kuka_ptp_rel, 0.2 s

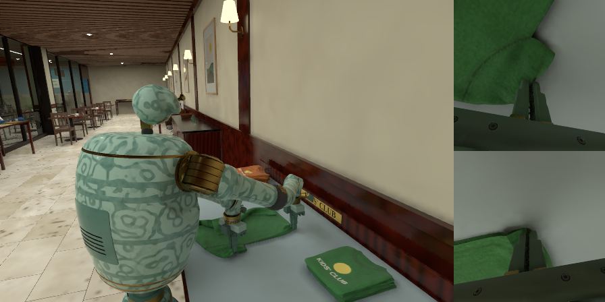R joints 65 22 -51 43 80 -101 80, 615 -305 20, 1 -4 -100, -58 -81 2, 3. L joints 63 -18 -93 77 91 -108 117, 301 -175 31, -1 -2 -100, -22 -98 2, 4. Torso joints 322. Base. Camera -481 -711 659, 79 56 -23, 57 -82 -3

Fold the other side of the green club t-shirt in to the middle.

R: PTP_REL {A1 0.22, A2 0.09, A3 -0.58, A4 1.65, A5 -0.50, A6 -1.54, A7 2.23}
R: GRIP(5.7)
L: PTP_REL {A1 1.59, A2 1.26, A3 1.55, A4 2.56, A5 2.75, A6 -1.30, A7 -1.14}
L: GRIP(5.6)
